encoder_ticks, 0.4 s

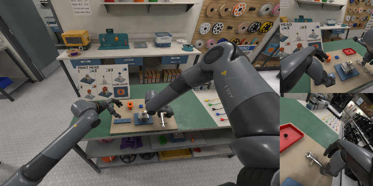R joints 101 44 -135 102 91 -69 168, 535 -280 65, 0 0 -100, -14 -99 0, 39, tips 17 18 124, 26 71 125, 6 75 125, -13 40 67. L joints 24 38 -38 116 39 -55 60, 559 13 171, -8 -60 -80, -99 14 0, 69, tips 17 -4 124, 27 -89 125, 6 -90 125, -13 -40 66. Torso joints 757. Camera 132 -18 668, 73 -17 -66, -22 -98 0
3198,2546,509,3204,3079,1267,3963,39,17,18,124,26,71,125,6,75,125,-13,40,67,2316,2481,1615,3363,2495,1428,2734,69,17,-4,124,27,-89,125,6,-90,125,-13,-40,66,757

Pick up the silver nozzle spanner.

3199,2546,509,3205,3079,1268,3964,26,17,24,124,25,66,125,6,68,125,-13,40,66,2316,2335,1565,3183,2477,1594,2709,69,17,-4,124,28,-89,125,6,-90,125,-13,-40,66,757
